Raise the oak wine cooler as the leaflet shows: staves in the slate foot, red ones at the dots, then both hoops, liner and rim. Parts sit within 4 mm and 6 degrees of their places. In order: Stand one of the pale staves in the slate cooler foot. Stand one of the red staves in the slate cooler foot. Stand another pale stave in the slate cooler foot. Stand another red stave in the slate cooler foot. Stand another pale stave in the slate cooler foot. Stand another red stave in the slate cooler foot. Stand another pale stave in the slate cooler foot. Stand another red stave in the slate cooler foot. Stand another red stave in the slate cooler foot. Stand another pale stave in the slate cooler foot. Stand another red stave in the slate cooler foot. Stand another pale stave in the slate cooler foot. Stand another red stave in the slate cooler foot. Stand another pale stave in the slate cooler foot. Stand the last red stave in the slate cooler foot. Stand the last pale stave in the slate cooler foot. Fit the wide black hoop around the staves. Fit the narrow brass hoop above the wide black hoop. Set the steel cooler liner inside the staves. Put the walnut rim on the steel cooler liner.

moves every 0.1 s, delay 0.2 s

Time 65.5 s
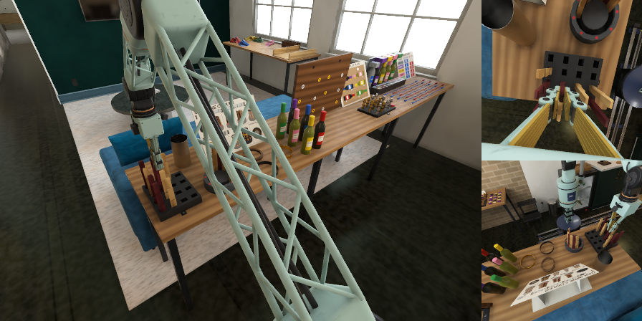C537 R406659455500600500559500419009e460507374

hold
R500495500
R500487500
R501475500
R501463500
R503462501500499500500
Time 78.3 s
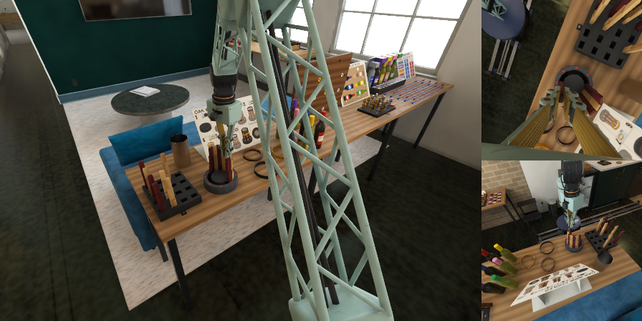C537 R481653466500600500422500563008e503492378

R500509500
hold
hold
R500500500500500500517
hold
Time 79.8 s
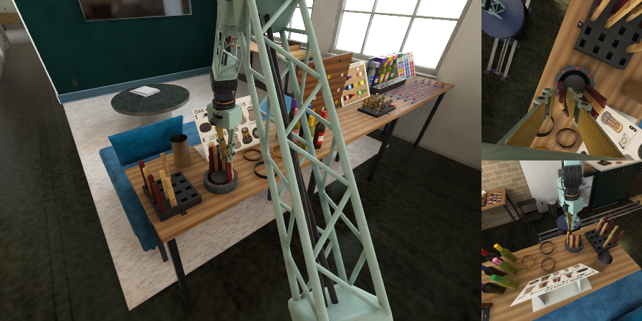C537 R481655466500600500422500563026e502493379

R468483480499502500500
R455495472499505500500
R448499467499507500500
R445499464499508500500
R444500465499508500500
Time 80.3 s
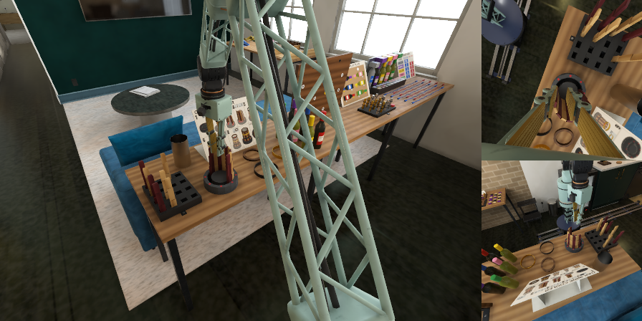C537 R466643456500600501426500567026e494485368

R445500464499509501500
R445500464499509501500
R447500466499508501500
R449502468499506501500
R459510474499504502500
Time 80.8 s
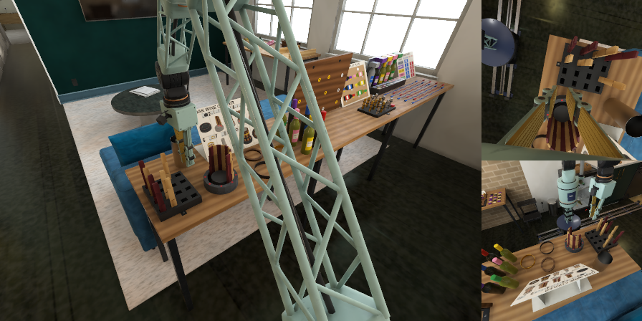C537 R437643438501600501437500578026e478483358

R471519481499502502500
R484530490
R494535496
R500530500
R501519501
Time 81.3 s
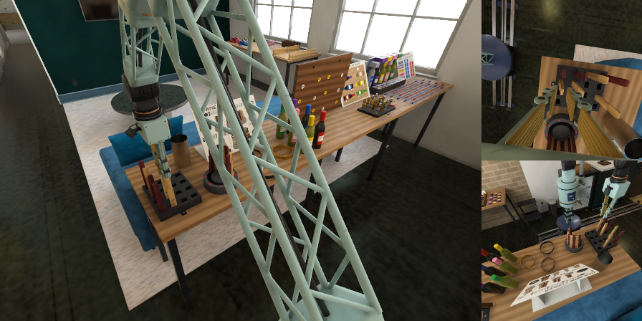C537 R421650428501600501441500581026e469486356

R500508500
hold
hold
hold
R500500500500500500474
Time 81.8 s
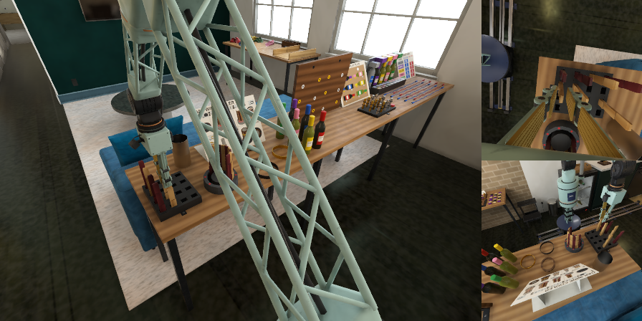C537 R421659428500600500441500581026e467490360

hold
hold
hold
hold
hold
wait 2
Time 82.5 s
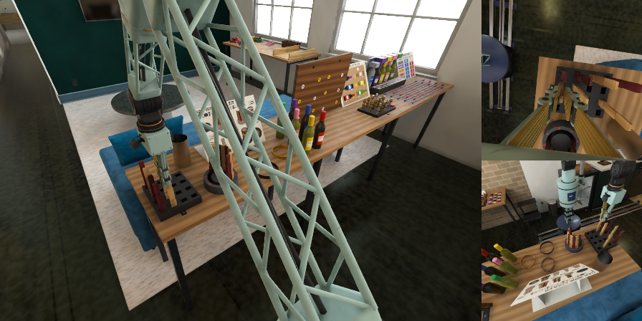C537 R421659428500600500441500581009e467490360

R500497500
R500490500
R500478500
R501465500
R504461502
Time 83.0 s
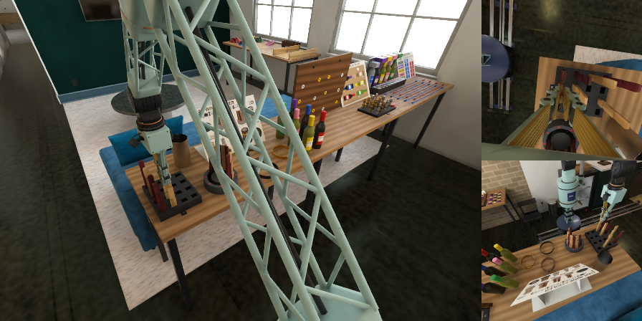C537 R421657428500600500441500581008e468489359

R511468507
R521481515499501500500
R536494523499503500500
R547501529500504500500
R553504532500505500500
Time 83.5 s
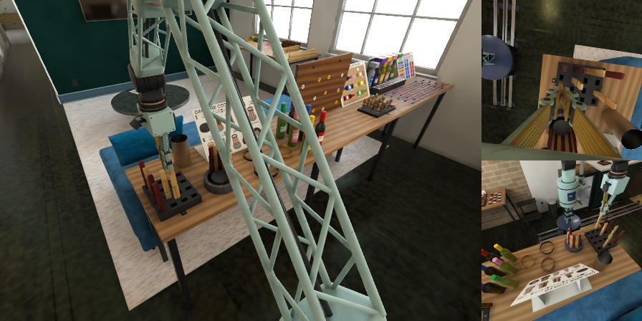C537 R427642432500600500442500581008e475482354

R554504533501506499500
R554505534501506498500
R552505533501505498500
R548504531501504498500
R542505527
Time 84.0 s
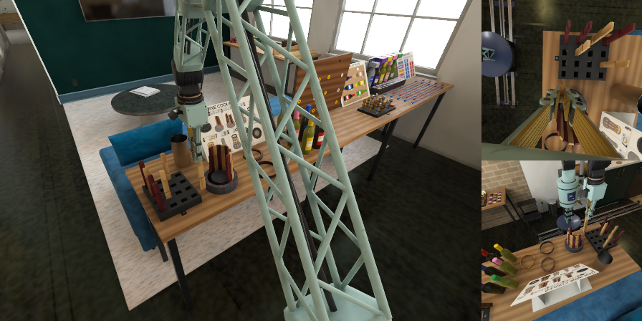C537 R454644449499600499450500586008e489483364

R535505525
R527505521
R518505514
R510503508
hold
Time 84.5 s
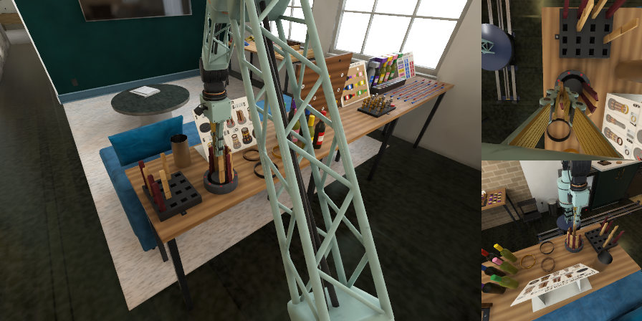C537 R474647462499600499452500588008e500488374

hold
hold
hold
R502505502
R504510503
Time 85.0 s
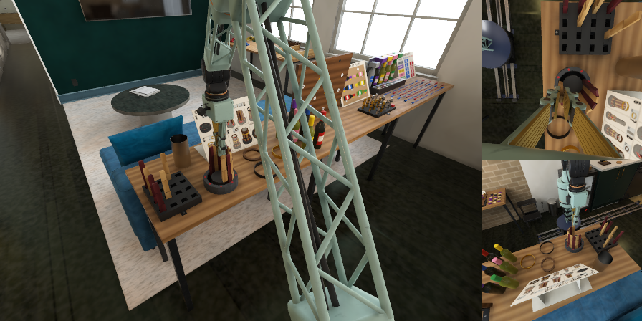C537 R475647462500600500452500588008e500488374

R503514502
R501515500
R500516500
R500516500
R500514500
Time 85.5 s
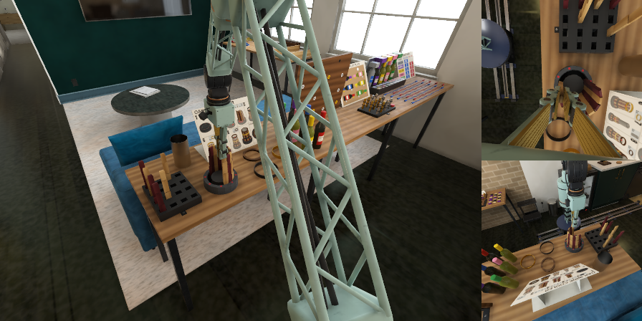C537 R476653463500600500452500588008e500491377

R500511500
R500506500
R500502500
hold
hold
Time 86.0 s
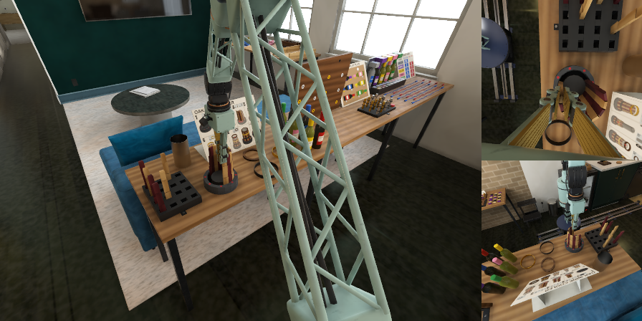C537 R476658463500600500452500588008e499494379

R500501500500500500517
hold
hold
hold
hold
hold
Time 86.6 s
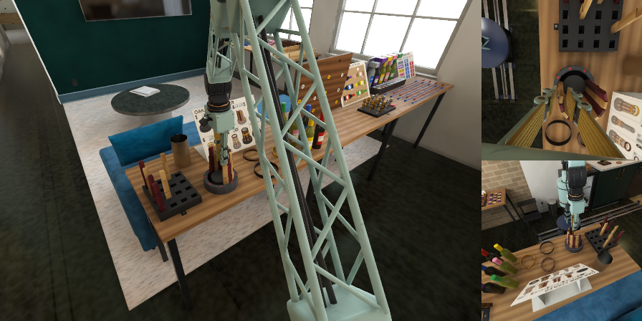C537 R476658463501600500452500588026e499494379

R500496500
R500488500
R498476498
R495465496
R484465489
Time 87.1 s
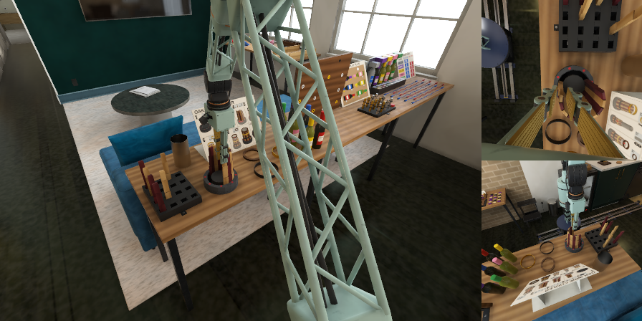C537 R475653463500600500452500588026e500491377

R469478480
R455492471499498500500
R446499465499496500500
R443499463500496500500
R442500462499496501500
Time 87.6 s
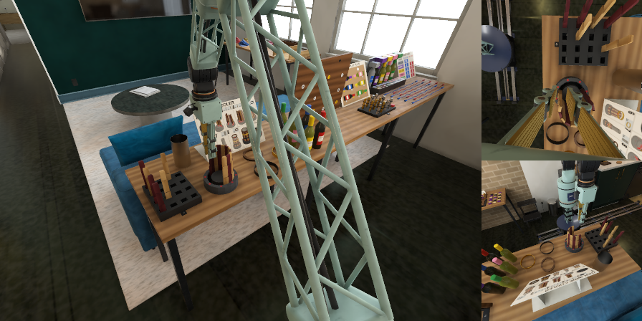C537 R461644454500600500450500587026e495485368

R442501461499496501500
R443501462499496501500
R443500462499496501500
R444500464499496501500
R450504468499497502500
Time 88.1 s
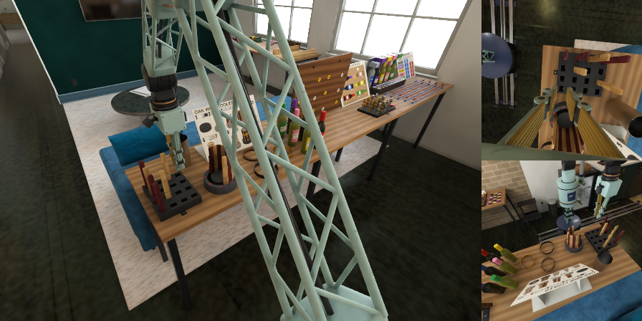C537 R431643434501600501444500583026e478482357

R460512474498498502500
R475523483
R487535492
R497535498
R501526501
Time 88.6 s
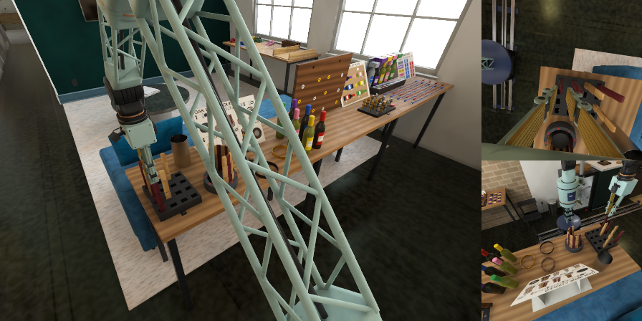C537 R411650421501600501441500581026e465485351

R501513501
R501505500
R500502500
hold
hold
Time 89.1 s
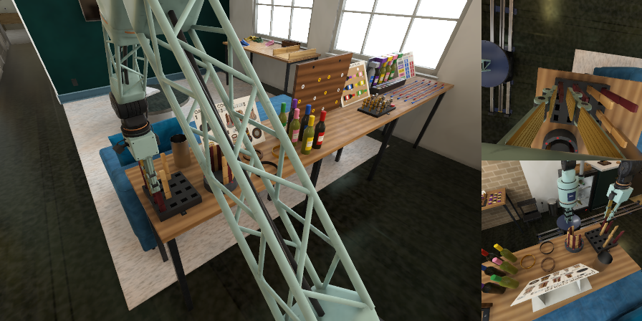C537 R411659420500600500441500581026e461490356

R500500500500500500474
hold
hold
hold
hold
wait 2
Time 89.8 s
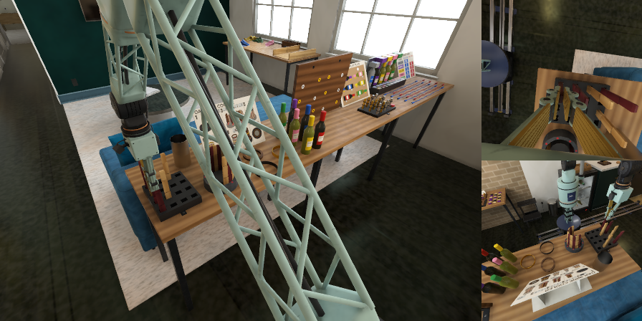C537 R410659421500600500441500581009e461490356

hold
R500495500
R500487500
R501474500
R501461500
R506460504
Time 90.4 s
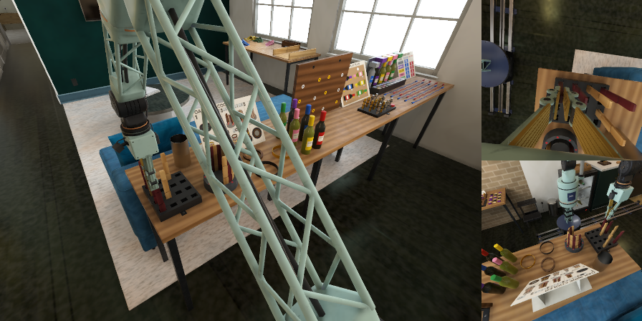C537 R410656420500600500441500581008e463487354

R516472511500501499500
R530488521500506499500
R543498529500512500500
R553502535500517500500
R557504537500520500500
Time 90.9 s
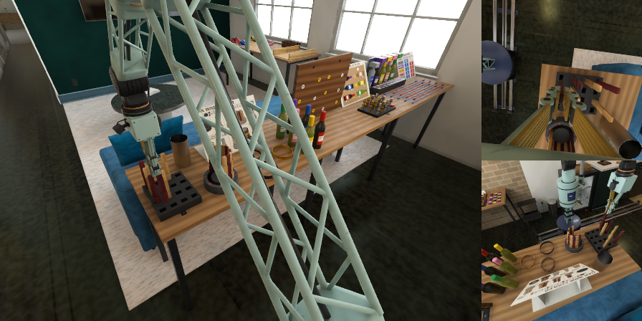C537 R417642425500600501444500583008e470482351

R558504538500521499500
R558504538501520498500
R555505536501518498500
R550504533501514498500
R543504532502509498500
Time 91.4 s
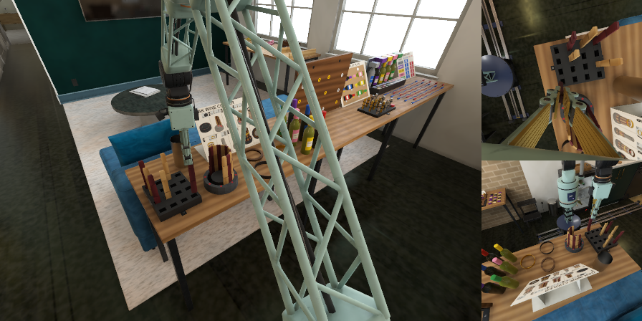C537 R446644444499600499475501597008e486483362

R536505531502504498500
R526506527
R516506519
R508503511
hold
